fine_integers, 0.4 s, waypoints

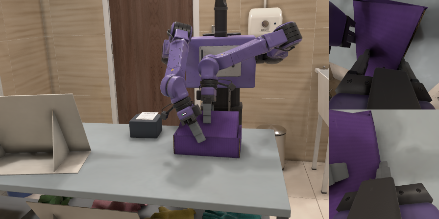R 639 -48 72, 11 46 -88, 99 -5 10, 0. L 524 -29 104, 29 -1 -96, -95 4 -29, 72. Base. Camera 1769 61 493, -94 -20 -26, -19 98 -4
63884,-4814,7189,-20179,-19678,-6053,0,52445,-2929,10447,-20136,21086,-3104,7215,0,0,0

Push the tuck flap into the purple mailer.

64354,-4858,8066,-20144,-19669,-6006,0,51479,-2880,9140,-22016,22972,594,8681,1,0,-1
